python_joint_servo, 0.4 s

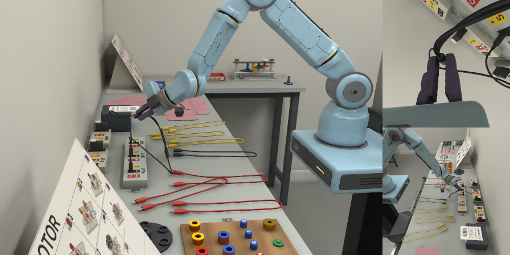R joints 11 43 13 108 55 -37 -87, 696 -74 138, 74 -31 -60, -31 64 -71, 11. Torso joints 529. Base. Camera 711 1104 511, -14 -93 -33, -99 14 2
arm.servo_j([0.190, 0.748, 0.222, 1.887, 0.957, -0.653, -1.518])
arm.gripper.move(0.011)
torso.move(0.529)
base.move(0.000, 0.000, 0.000)

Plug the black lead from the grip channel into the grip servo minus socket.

arm.servo_j([0.218, 0.745, 0.131, 1.798, 0.435, -0.445, -1.969])
arm.gripper.move(0.000)
